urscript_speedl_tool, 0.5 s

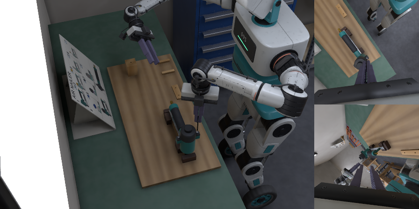R -53 1235 1302, 40 31 -86, 59 63 50, 26. L 119 1229 975, 0 100 0, 98 0 -19, 3. Base. Camera 1487, -2 76 65, 100 3 0

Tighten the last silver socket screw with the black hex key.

speedl(in_tool([0.000, 0.000, 0.000, 0.00, 0.00, 0.00]), a=5) # right
rq_move(203) # right
speedl(in_tool([0.000, -0.001, -0.004, 0.01, 0.00, -1.50]), a=5) # left
rq_move(248) # left
set_base([0.000, 0.000, 0.000])
